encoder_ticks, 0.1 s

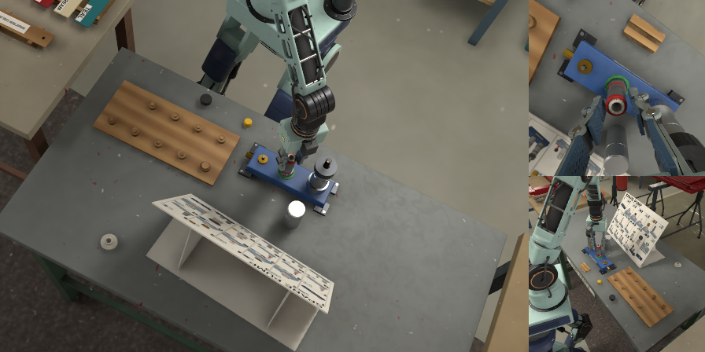R joints -14 30 41 117 -29 43 9, 320 311 110, 0 -1 -100, -89 45 0, 36. Torso joints 354. Base. Camera 978 559 1495, -38 -18 -91, -64 75 12
1892,2394,2509,3376,1717,2541,2151,36,354,0,0,2048

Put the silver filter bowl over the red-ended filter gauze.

1899,2384,2516,3375,1727,2550,2144,36,354,0,0,2048
